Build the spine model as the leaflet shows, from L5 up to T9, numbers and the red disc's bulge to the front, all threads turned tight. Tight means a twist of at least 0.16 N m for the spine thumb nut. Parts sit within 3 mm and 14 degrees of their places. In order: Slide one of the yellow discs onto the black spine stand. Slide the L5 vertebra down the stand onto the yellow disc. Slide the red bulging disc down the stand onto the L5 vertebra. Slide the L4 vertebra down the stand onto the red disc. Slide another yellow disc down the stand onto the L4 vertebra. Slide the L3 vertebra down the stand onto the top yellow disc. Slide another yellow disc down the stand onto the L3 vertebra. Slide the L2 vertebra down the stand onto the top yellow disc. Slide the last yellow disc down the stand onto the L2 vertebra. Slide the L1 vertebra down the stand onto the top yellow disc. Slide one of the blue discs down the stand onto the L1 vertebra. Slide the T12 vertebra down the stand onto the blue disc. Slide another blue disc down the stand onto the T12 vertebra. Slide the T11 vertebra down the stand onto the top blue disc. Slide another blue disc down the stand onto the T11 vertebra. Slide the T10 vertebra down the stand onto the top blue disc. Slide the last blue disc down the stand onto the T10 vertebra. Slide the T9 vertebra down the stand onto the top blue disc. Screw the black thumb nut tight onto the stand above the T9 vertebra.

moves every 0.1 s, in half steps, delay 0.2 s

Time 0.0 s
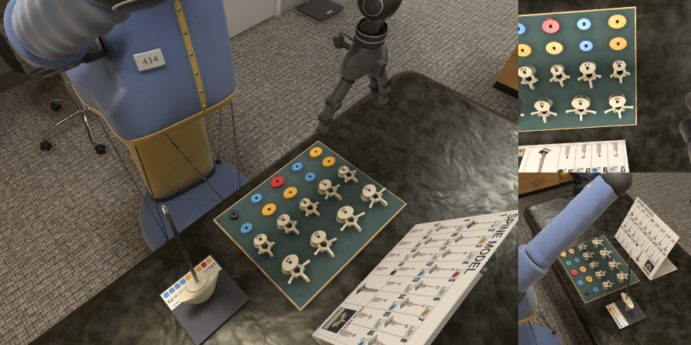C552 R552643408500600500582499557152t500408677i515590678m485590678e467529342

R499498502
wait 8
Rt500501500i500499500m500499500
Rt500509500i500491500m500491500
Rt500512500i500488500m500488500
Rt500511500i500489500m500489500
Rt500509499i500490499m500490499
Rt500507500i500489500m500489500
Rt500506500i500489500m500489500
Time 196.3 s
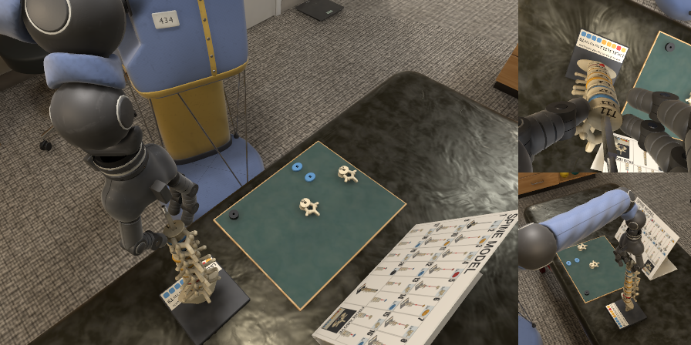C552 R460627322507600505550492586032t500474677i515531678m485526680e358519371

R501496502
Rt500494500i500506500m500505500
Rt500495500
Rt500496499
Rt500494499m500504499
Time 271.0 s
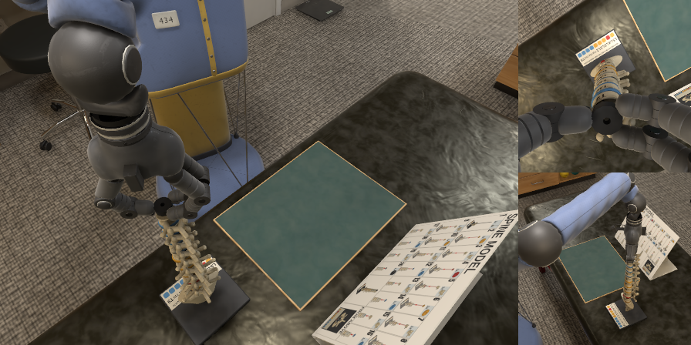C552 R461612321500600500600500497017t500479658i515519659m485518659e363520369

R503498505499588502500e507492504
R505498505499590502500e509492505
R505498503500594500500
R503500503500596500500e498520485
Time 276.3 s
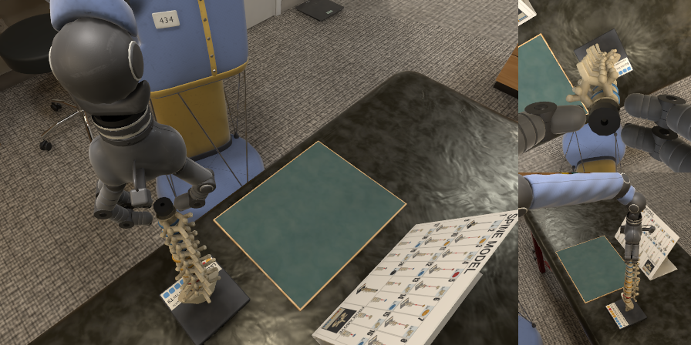C552 R462613321500600500407500463032t500472659i515526660m485526660e376495392

R501498504500404500500e501504496
R501496504500420500500e501504496
R501496504500456500500
hold
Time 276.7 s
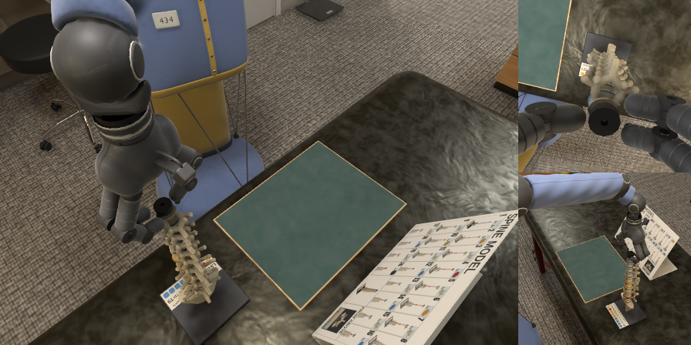C552 R462613321500600500455500411032t500472659i515526660m485526660e376495392

hold
Rt500504500i500498500m500497500
Rt500513500i500489500m500489500e499510487
R503496503i500488500m500488500
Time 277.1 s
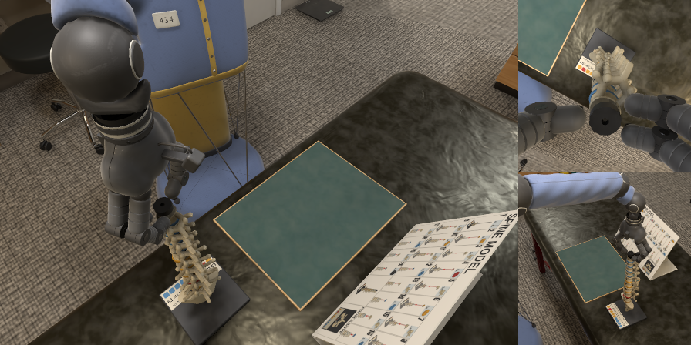C552 R462613322500600500465500406032t500472659i515526660m485526660e376495392

Rt500499500i500499500m500500499e498512485
Rt500498498i500503499m500502499
R500500500t500501496i500502498m500500497
Rt500506496i500498498m500497498
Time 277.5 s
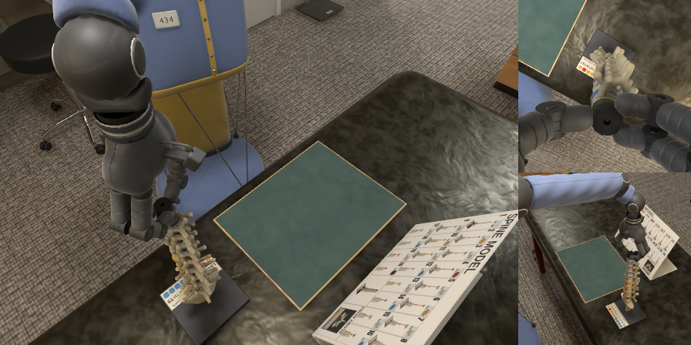C552 R462612322500600500465500406019t500478660i515519660m485520660e375496390

Ri500497498
R501496502500502500500t500507498i500495499m500495499
R502496501500534500500
R500496500500574500500t500506498
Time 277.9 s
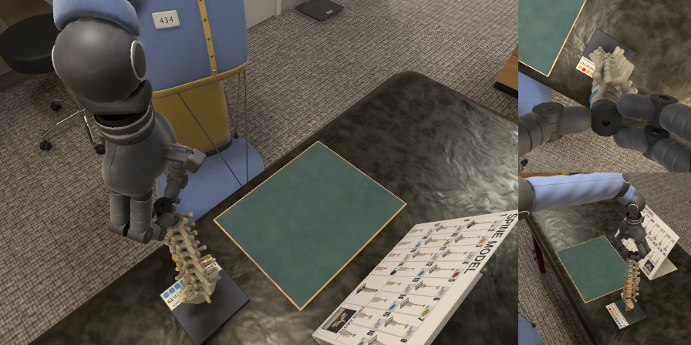C552 R462613322500600500465500406018t500479657i515519658m485519658e375497390

R500498500500596500500t500507497i500497499m500495498
R500498500500602500500
R500498500500602500500i500497499e487530472
R499496502499602502500m500495499
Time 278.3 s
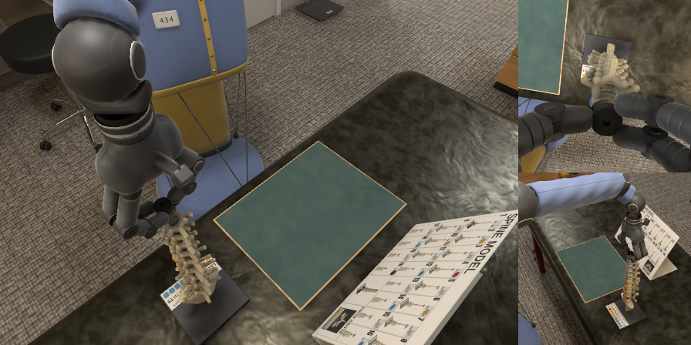C552 R462613322500600500422500438016t500480658i515517658m485518659e371502384

R499498502499604502500
R498498501500602500500
R497498503500600500500e486528474
R497498503500600500500
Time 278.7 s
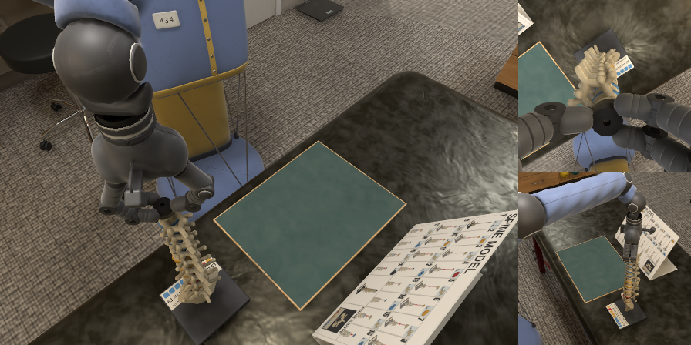C552 R462613321500600500401500510015t500480658i515517659m485518659e368508379

R499498504499602502500
R499498504499600502500e494526478
R499498504500598500500
R500498506498596499500
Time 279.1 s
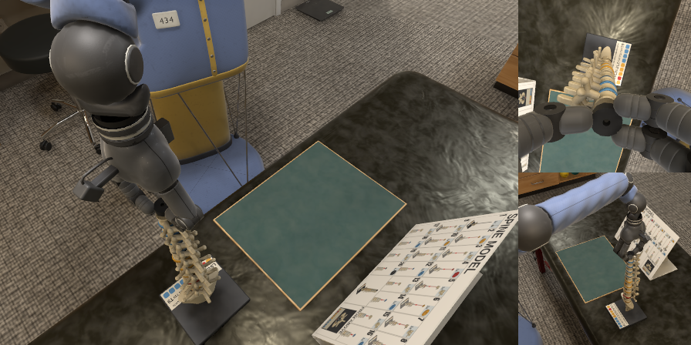C552 R462613321500600500435500576015t500479658i515517659m485517659e365513375

R500498506499596502500e496524482
R500498506499596502500
R500498506500596500500e496522482
R500498506500596500500
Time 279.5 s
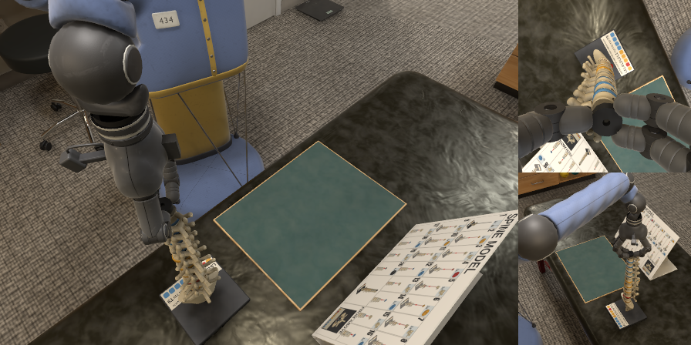C552 R462613321500600500502500600015t500479658i515517659m485517659e364518371

R500498506499596502500
R502500507499596502500e500520485
R502498507498594499500e501506496
R503498505498590499500
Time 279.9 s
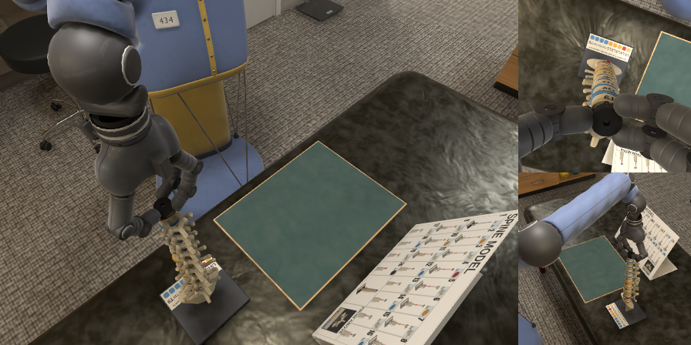C552 R461613321500600500568500573015t500479658i515517659m485517659e363521368

R503498505500590500500e506496502
R503498505500588500500e509486506
R505498505499588502500
R503500503499588502500e501516488
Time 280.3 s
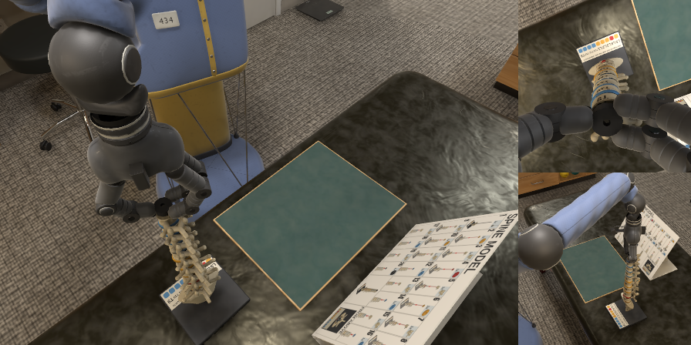C552 R461613321500600500599500513015t500480658i515517659m485517659e363520369

R503500503500588500500e502504499
R503498503500588500500e505492505
R503498503499592502500
R503498503498594501500e499516487
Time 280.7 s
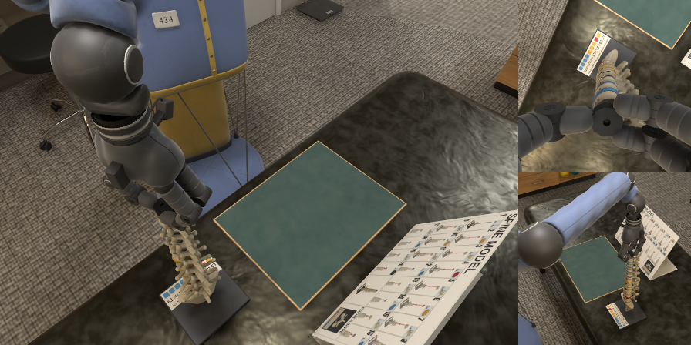C552 R461613322500600500586500449015t500480658i515517658m485517659e363520369

R502498501498596499500
R504498501500596500500e499518487
R502500501500574500500
R502498501500536500500
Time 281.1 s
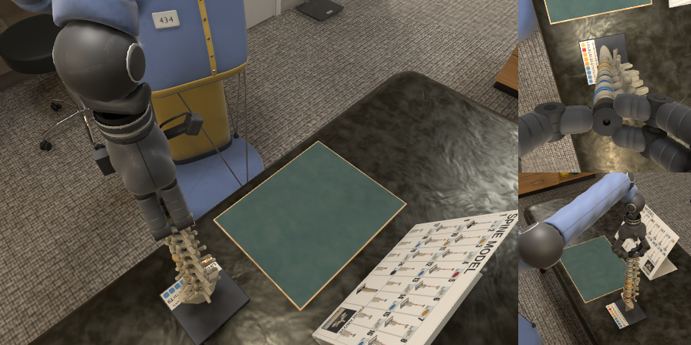C552 R462613322500600500531500405015t500479658i515517658m485517659e363523367

hold
hold
Rt500506497i500499499m500496498
Rt500502499i500499500m500499499
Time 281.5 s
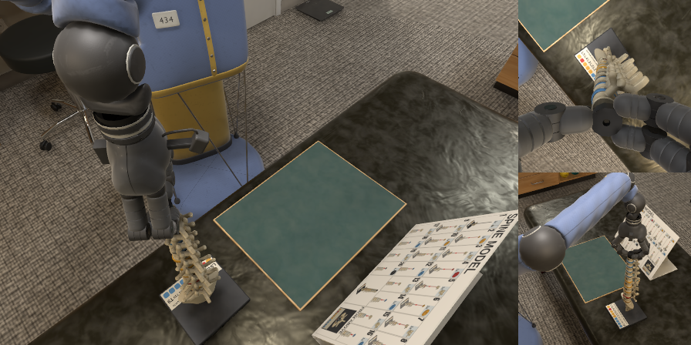C552 R462613322500600500506500400016t500479658i515517658m485517659e362524367

Rt500499500i500501500m500501500
Rt500498500i500502500m500502500
Rt500497500i500504500m500504500
Rt500496500i500505500m500505500
Rt500494501i500507501m500507501
Rt500495500i500506501
Rt500498500
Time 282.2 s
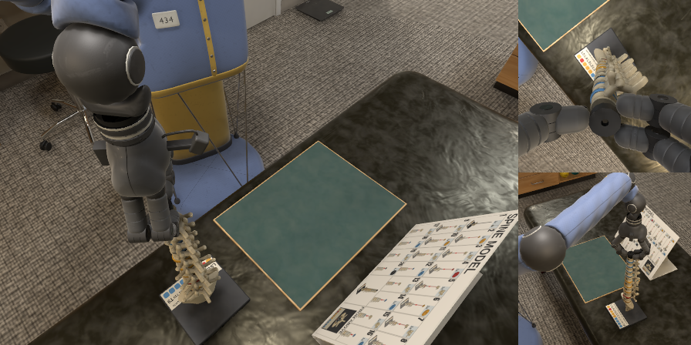C552 R462613321500600500507500400024t500475658i515521659m485522659e362524366

hold
R501498504m500501500
Ri500501501
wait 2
R501496502500494500500e505490505
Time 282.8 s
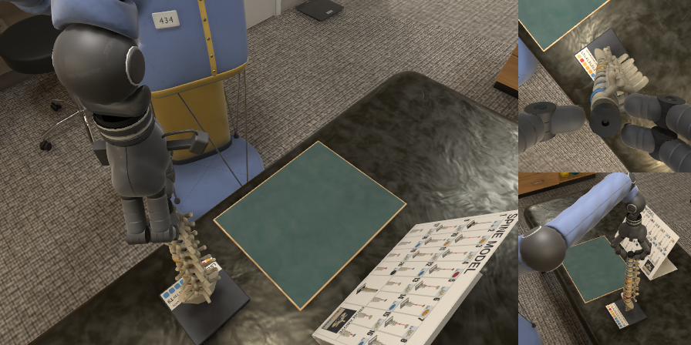C552 R462613321500600500507500400032t500472659i515526660m485526660e362524366

R501496502500460500500e508476517
R501496504500424500500
R501496504500406500500e505484512
R499498502500404500500
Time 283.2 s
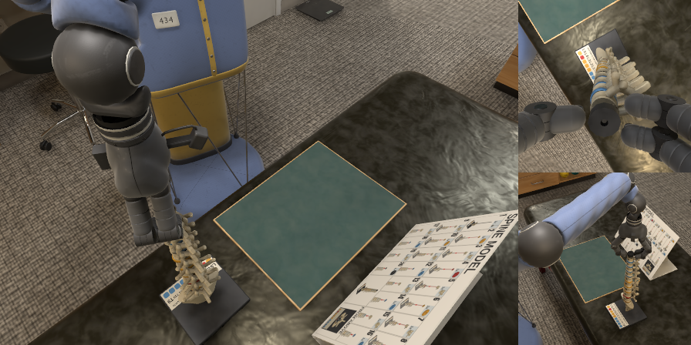C552 R462613322500600500535500406032t500472659i515526660m485526660e363520369

R499498504500404500500e505484512
R501496504500404500500
R501494502500404500500e507482514
R501498502500404500500
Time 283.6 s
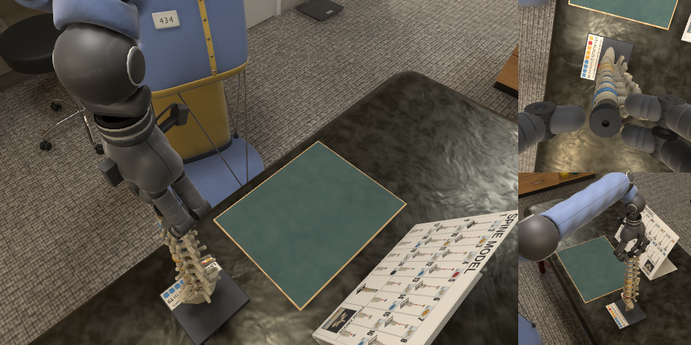C552 R462613322500600500589500454032t500472659i515526660m485526660e364516372

R499498502500404500500e507482514
R499498502501402498500
R501496502500400500500e510480517
R499496502500400500500
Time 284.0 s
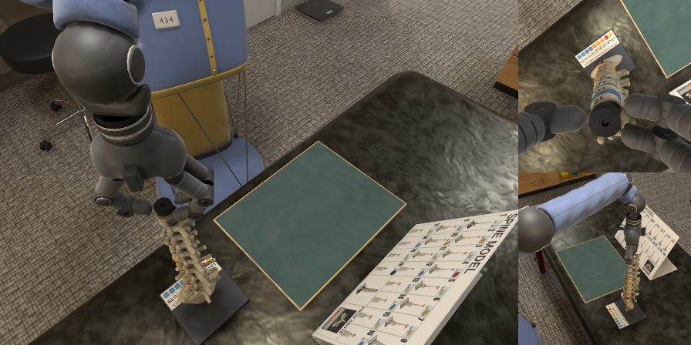C552 R462613321500600500597500525032t500472659i515526660m485526660e366511376

R501496504500400500500e513476520
R501496502500400500500
R501496502500400500500e515478521
R501498502500400500500
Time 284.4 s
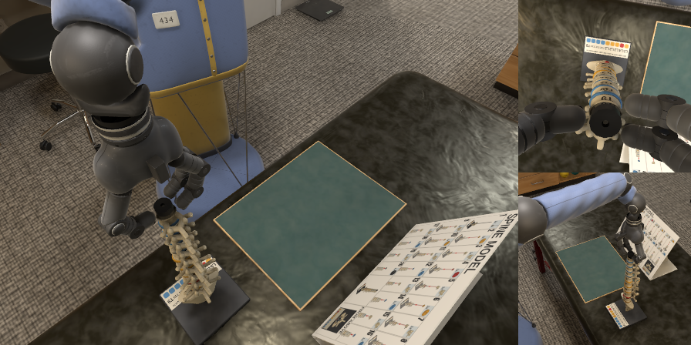C552 R462613321500600500552500585032t500472659i515526660m485526660e369505381

R501496502500400500500e517478523
R501496502501400498500
R501496502501400498500e519476524
R501496502500400500500
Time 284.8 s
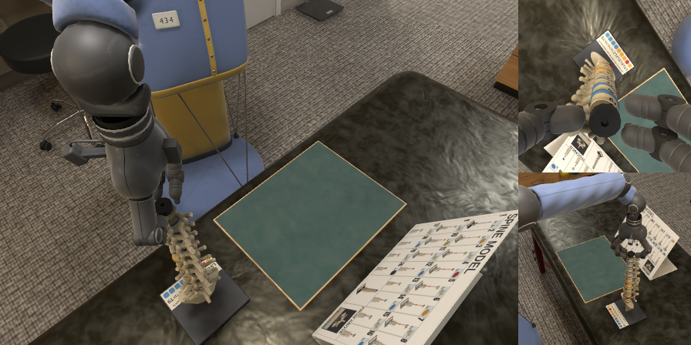C552 R462613321500600500479500598032t500472659i515526660m485526660e372500387

R501496502498402499500
R503496503499404498500e507494506
R501498502501404498500e501504496
R499498502500404500500e502506492
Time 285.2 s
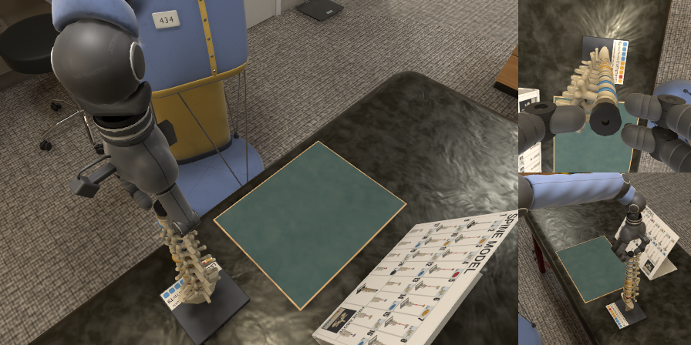C552 R462613321500600500418500558032t500472659i515526660m485526660e376495392

R501498502500404500500e502506494
R503496505500404500500e502504494
R503496505500404500500e502504494
R501496504500404500500e502504494
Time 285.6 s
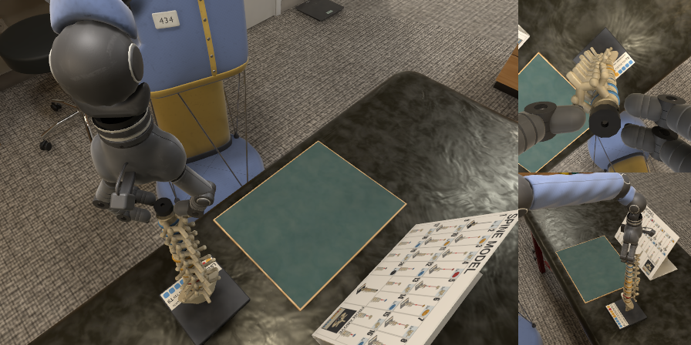C552 R462613321500600500401500488032t500472659i515526660m485526660e376495392

R501498504500404500500e502504494
R501498502500404500500e502504494
R501496502500404500500e502504494
R501496504500420500500e502504494
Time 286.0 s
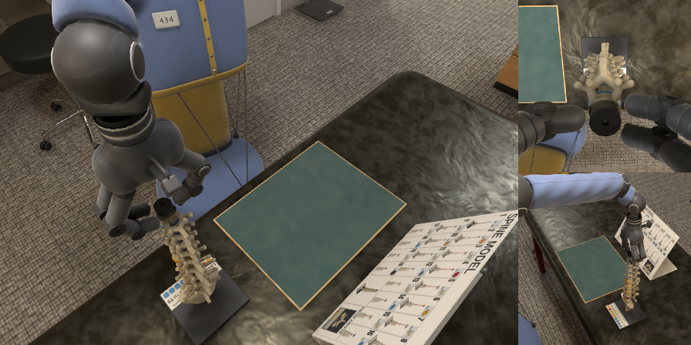C552 R462613321500600500434500425032t500472659i515526660m485526660e376495391

R501496504500456500500
hold
R501498502
hold
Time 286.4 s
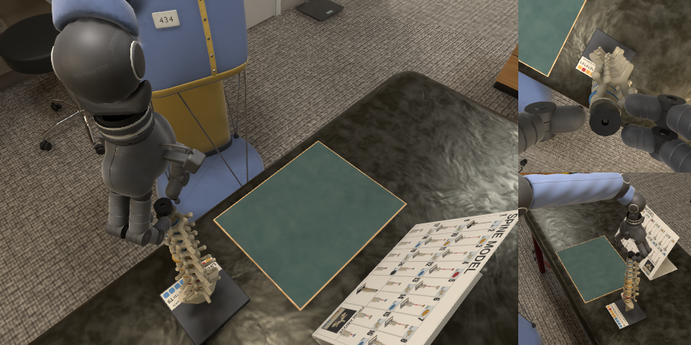C552 R462613321500600500466500406032t500472659i515526660m485526660e376495392

Rt500507500i500493500m500493500
Rt500512500i500488500m500488500e495512486
Rt500512500i500488500m500488500
Rt500498499i500501499m500501499
Rt500499497i500503498m500502498
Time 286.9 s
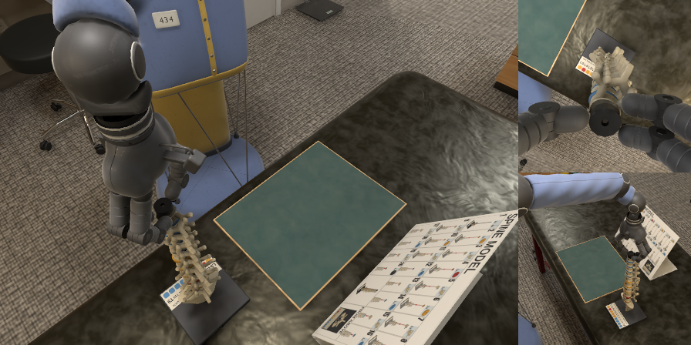C552 R462613322500600500466500406019t500478659i515519660m485520660e375496391

Rt500502496i500501497m500499497
Rt500505497i500498498m500497498
Ri500496499m500496499
R501496502500516500500t500505498m500496499
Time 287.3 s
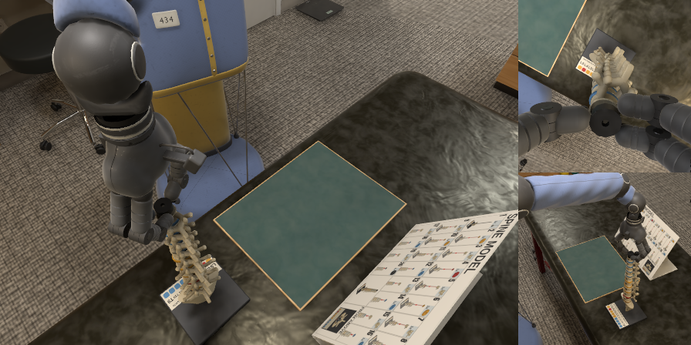C552 R462613321500600500466500406021t500477658i515520659m485520659e375496390

R499496502500554500500t500505498i500497500
R499496502500586500500t500506498m500496499
R499496502500600500500m500496499
R502498501500602500500t500507498i500496499m500495499
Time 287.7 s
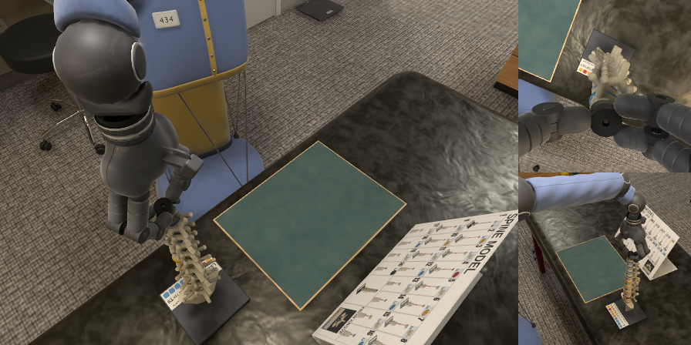C552 R462613322500600500442500419017t500478657i515517658m485518659e373499387

R502498501499602502500t500507497
R499498502499600502500t500507497
R499498502500600500500i500496499e488528474
R499498502500600500500
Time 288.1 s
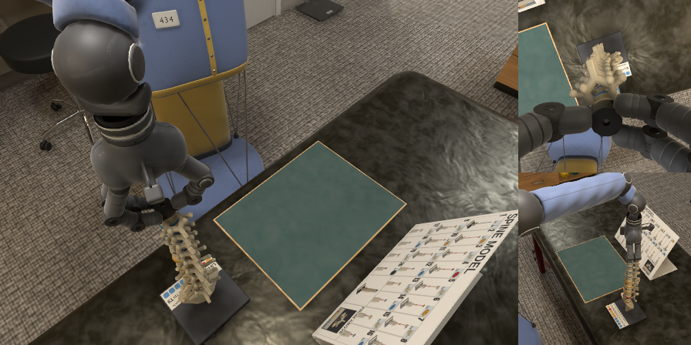C552 R462613321500600500402500482016t500479658i515517659m485517659e369506381

R499498502500600500500
R499498504500600500500
R499498504499600502500e494526478
R499498504499598502500
